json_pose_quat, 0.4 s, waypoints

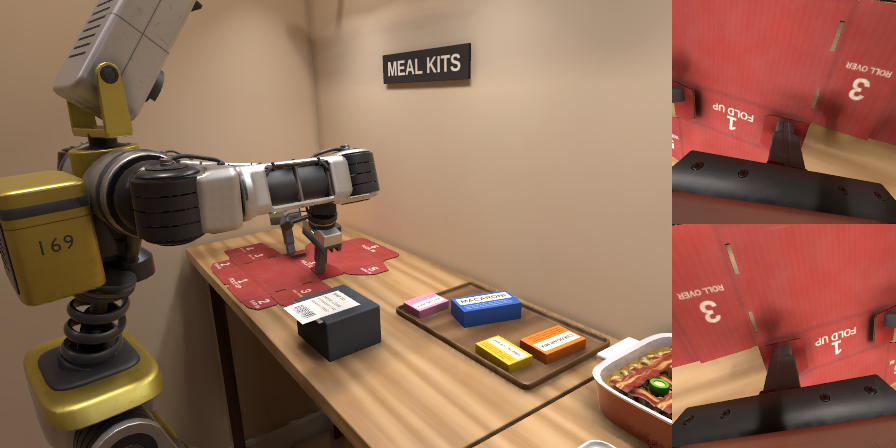R 488 59 882, 4 23 -97, 18 95 24, 0. L 521 231 882, -5 -24 -97, 18 95 -24, 0. Base. Camera -172 -828 1311, 60 75 -28, 76 -64 -7
{"right": {"position": [0.488, 0.059, 0.882], "rotation": [0.011, 0.092, 0.989, 0.119], "gripper": 0.000}, "left": {"position": [0.521, 0.231, 0.882], "rotation": [0.012, -0.092, -0.988, 0.121], "gripper": 0.000}, "base": [0.000, 0.000, 0.000]}

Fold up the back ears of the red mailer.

{"right": {"position": [0.486, 0.054, 0.893], "rotation": [0.011, 0.092, 0.988, 0.120]}, "left": {"position": [0.522, 0.237, 0.893], "rotation": [0.011, -0.092, -0.988, 0.121]}}
